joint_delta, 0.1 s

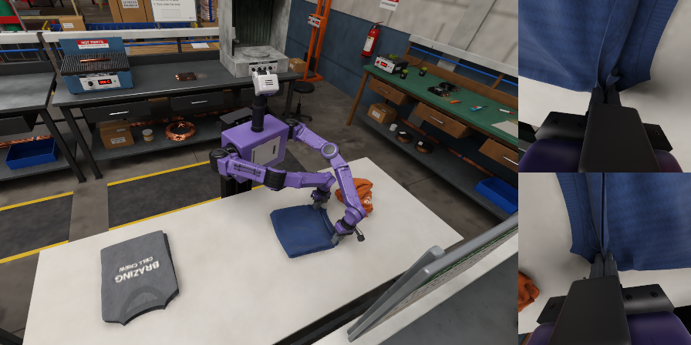R joints 100 -15 64 69 -46 -83 122, 431 148 851, -1 -3 -100, -34 -94 4, 6. L joints 94 4 52 43 114 78 -18, 632 56 838, -6 -22 -97, 37 90 -23, 9. Torso joints 728. Base. Camera 847 -749 1909, -53 52 -67, 66 75 7

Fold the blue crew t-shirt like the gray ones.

R499501500499500500498501 L491497503492504499495498 B500500500
